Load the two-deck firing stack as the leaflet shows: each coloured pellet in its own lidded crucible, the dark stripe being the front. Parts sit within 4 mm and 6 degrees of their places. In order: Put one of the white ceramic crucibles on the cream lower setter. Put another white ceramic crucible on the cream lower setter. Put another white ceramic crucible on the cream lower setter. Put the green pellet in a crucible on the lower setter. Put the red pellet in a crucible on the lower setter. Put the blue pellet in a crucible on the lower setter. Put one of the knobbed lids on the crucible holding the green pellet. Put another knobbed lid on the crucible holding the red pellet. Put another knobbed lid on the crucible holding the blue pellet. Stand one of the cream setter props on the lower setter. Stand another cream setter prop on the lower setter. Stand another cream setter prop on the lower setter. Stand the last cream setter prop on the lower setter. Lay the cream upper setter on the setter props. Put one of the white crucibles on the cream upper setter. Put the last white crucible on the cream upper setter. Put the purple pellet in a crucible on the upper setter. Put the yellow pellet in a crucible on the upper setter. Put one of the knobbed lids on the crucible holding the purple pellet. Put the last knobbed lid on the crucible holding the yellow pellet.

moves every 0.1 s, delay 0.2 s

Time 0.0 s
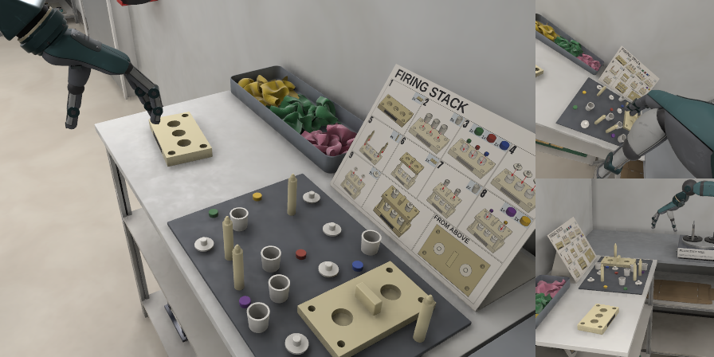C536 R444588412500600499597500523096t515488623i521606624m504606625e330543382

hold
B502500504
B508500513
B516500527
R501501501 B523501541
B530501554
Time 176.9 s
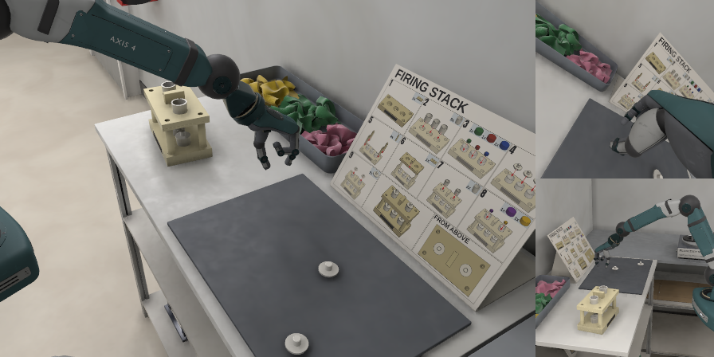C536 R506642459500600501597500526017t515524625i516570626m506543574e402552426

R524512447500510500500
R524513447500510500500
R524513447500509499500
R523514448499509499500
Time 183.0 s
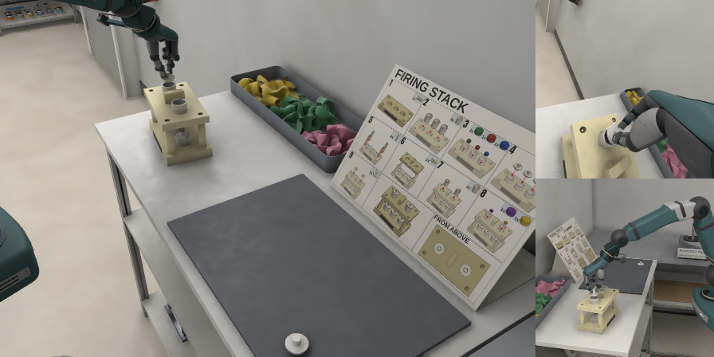C536 R437627541500600500553500585001t515535624i516558625m507545563e381549442

R501510499
R500506500
R500503500
hold
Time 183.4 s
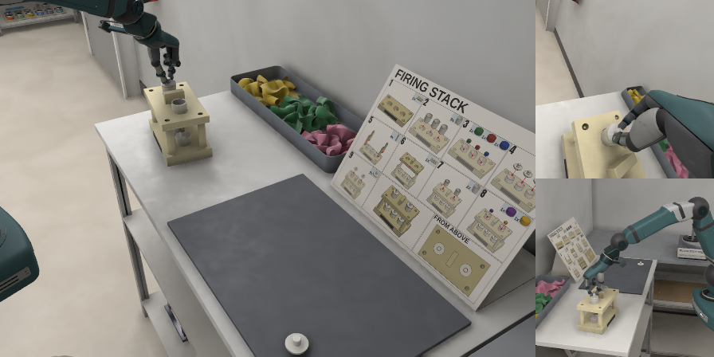C536 R438631541500600500553500585001t515535624i516558625m507545563e381549443

hold
R500501500t501504499i501496499
Rt500499500i500499500
R500502500t500498500i500502500
R500500500t500496500i499504500
R501488497t500490500i499511500m500500502
R504476492500501500500t500490500i499512500m500499505
R510472478500504500500t500494500i500507500m500499504
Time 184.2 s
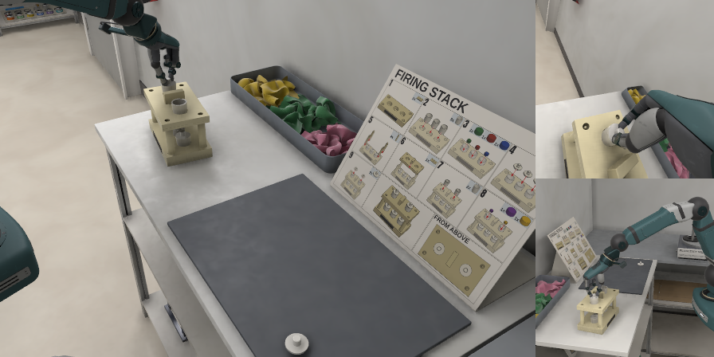C536 R438631541500600500553500585004t515533624i516560626m507545563e381549443

R516476463500507500500m500499507
R520485453500509500500
R523494450500510500500m500500503
R524502449499511500500m499500502
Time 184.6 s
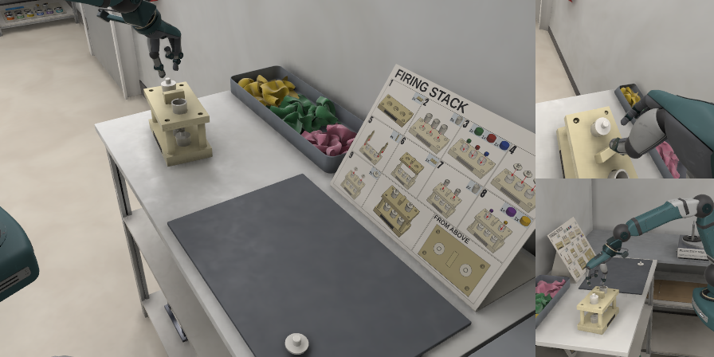C536 R441622532500600500557500582017t515524624i515570626m507544568e378547436

R524506448499511500500m499500502
R524509447499512500500
R524511447499512500500m500500502
R525511447499512500500
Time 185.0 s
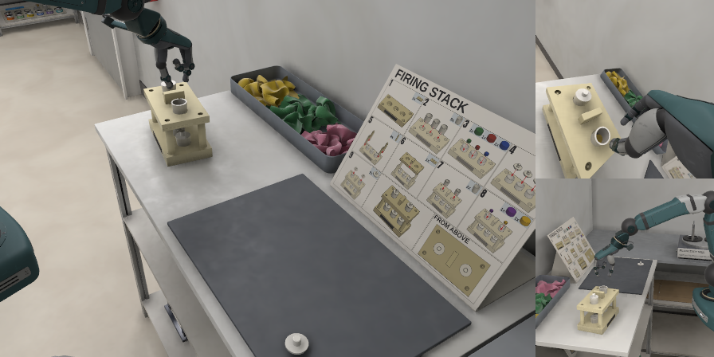C536 R450621512500600501569500572017t515524624i515570626m506543572e374544427

R525512447499512500500
R525512447500513500500
R524512446500513500500
R524512446499513500500
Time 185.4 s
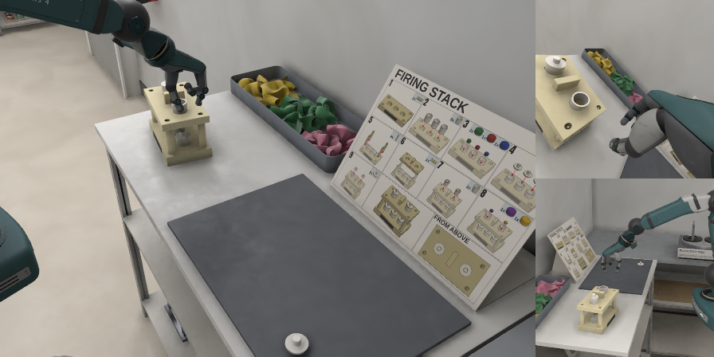C536 R460626489500600500582500558017t515524624i515570626m506543574e371543420

R525512446499513500500
R525512446499513499500
R524512445500514499500
R524513445500514500500
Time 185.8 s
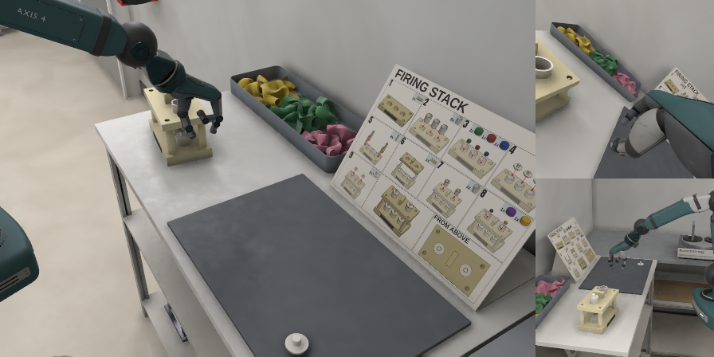C536 R468630471499600500590500543017t515524624i515570626m506543574e371543419

R524512445499513500500
R524512446499513500500
R524512445499513499500
R524512445499513499500
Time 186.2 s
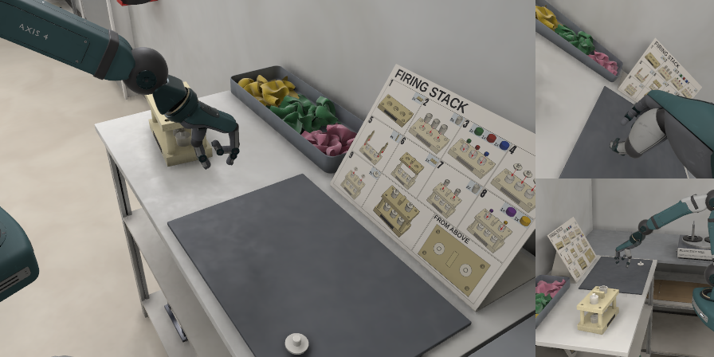C536 R478636447500600500597500523017t515524624i515570626m506543574e376544418

R523512445499512500500
R523512445499512500500
R523512445499512499500
R523512446499511499500
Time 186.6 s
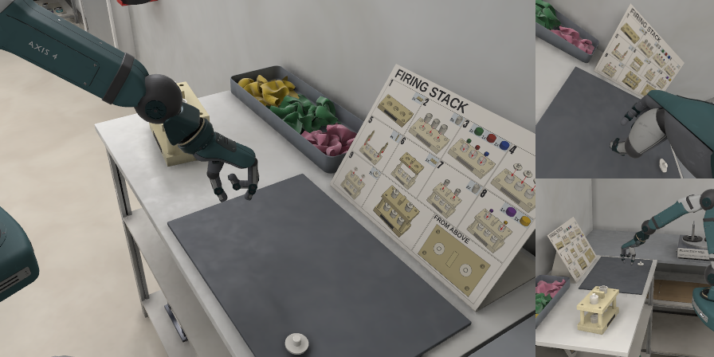C536 R488641427499600500600501505017t515524624i515570626m506543574e384545416

R523512446499511500500
R522513445500511500500
R522513445500510499500
R522512446499509499500
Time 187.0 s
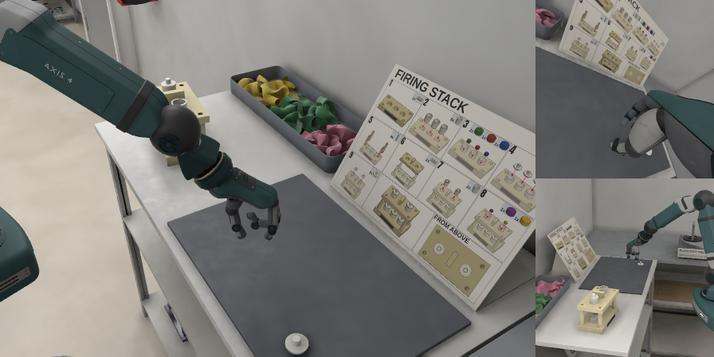C536 R496645408500600500600500491017t515524624i515570626m506543574e391547413

R522512446499509500500
R522514447500509500500
R520517451500508499500
R515520463499505499500
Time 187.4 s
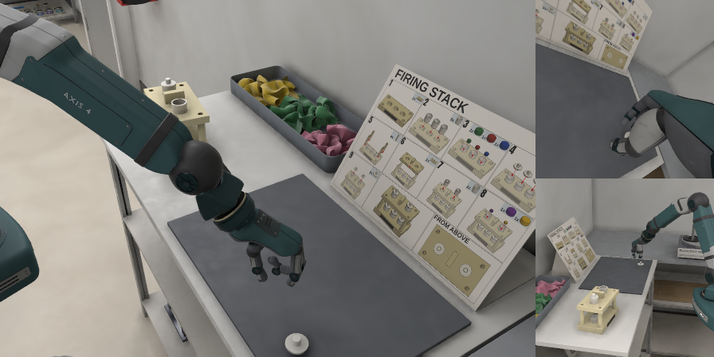C536 R506650385499600500597501476017t515524624i515570626m506543574e405554405

R509520477499503499500
R504513489
hold
hold
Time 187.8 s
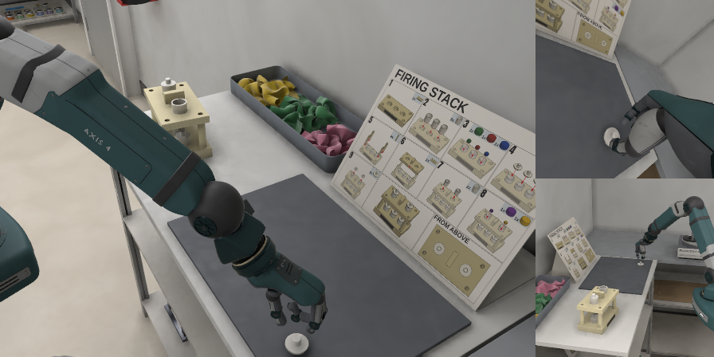C536 R512658372500600500595500469017t515524624i515570626m506543574e412559400

hold
R500505499t500505500i500494500
R500510499
R500511500t500505500i500494500
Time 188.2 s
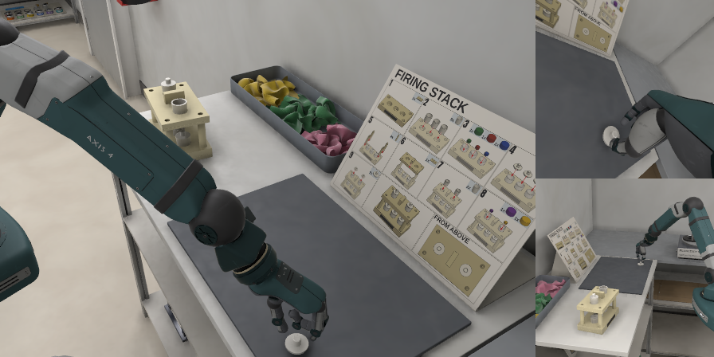C536 R512658372500600500595500469017t515524624i515570626m506543574e412559400

R500508500t500505500i500494500
R500505500t500504500i500494500
R500502500t500504500i501493500
Rt500504500i501493500
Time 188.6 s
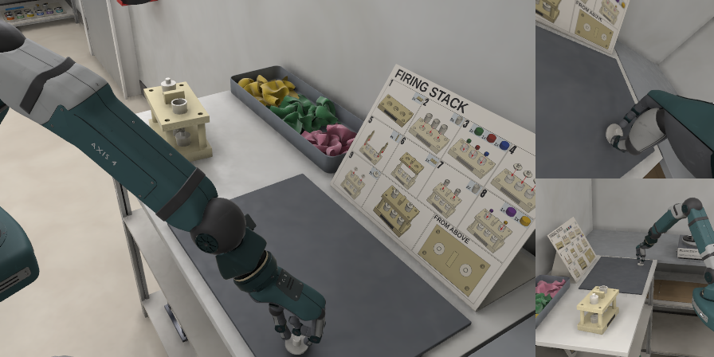C536 R512662371500600500595500469007t515531624i516562626m506543574e413561399

Rt500504500i501493500
Rt500503499i500496498
R499499501t500506498i501492497m500500498
R496491507500499500500t500508497i501492496m500500497
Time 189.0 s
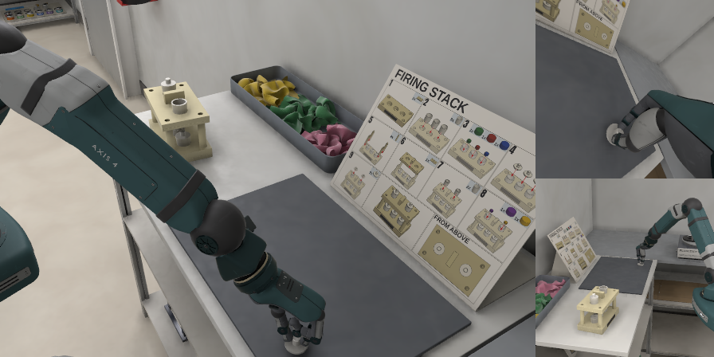C536 R512662371500600500595500469002t515533625i516558627m506543574e413561399

R493481516500497500500t501510497i502491497
R487478531500495500500m500500497
R482481544500493500500m500500497
R478485550500492500500i501491497m500500497
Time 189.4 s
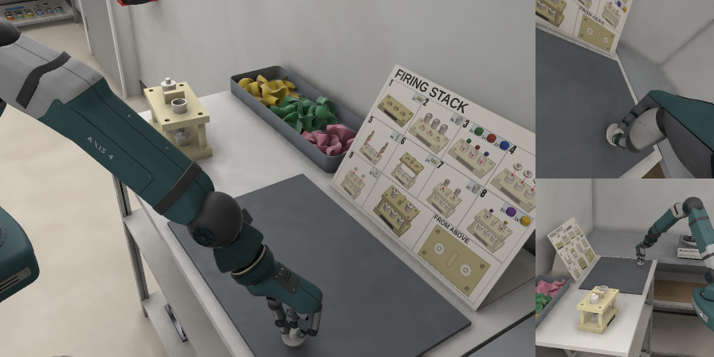C536 R510658376500600500596499472001t515533624i516556626m506543571e408556403

R478487552500491501500
R478488553500490501500m500500497
R478487554500490501500
R478487554501490500500
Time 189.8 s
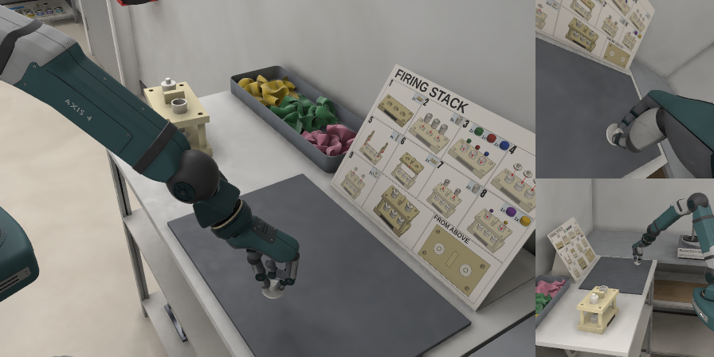C536 R501652396500600500599500483001t515533624i516556626m506543568e398550410

R478487554501489500500m500500497
R478488555500488501500
R478487556500488501500
R477487556501488501500m500501498
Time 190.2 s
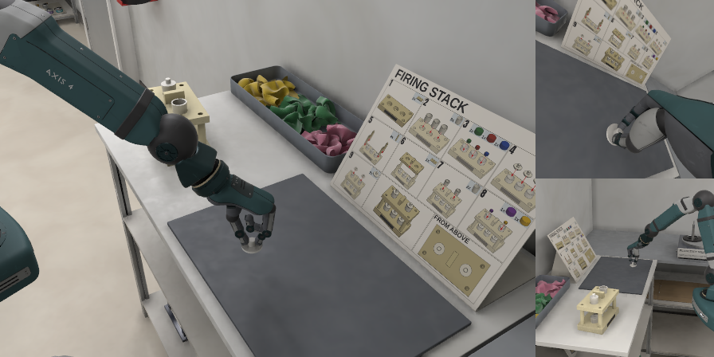C536 R493647414501600500600499496001t515533624i516556626m506544566e389547414

R477487555501488500500
R477488555501487500500
R477488556500487501500
R477487556500486501500
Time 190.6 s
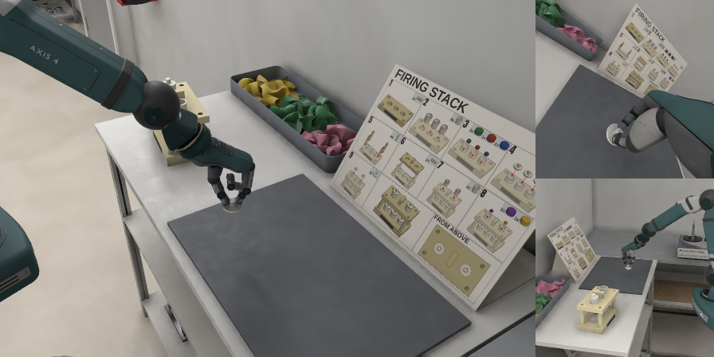C536 R482641438501600500599499516002t515533624i516556626m506545563e378544418

R477487557501486500500
R477487556501487500500
R477487556501487501500
R476487557501486501500
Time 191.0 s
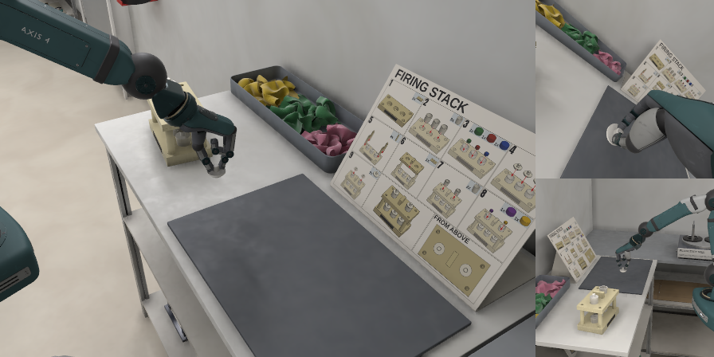C536 R474637456501600499594500533002t515533624i516556626m506545563e373543419

R476487557501486500500
R476487557501486500500
R476487556500487500500
R475487556500487501500
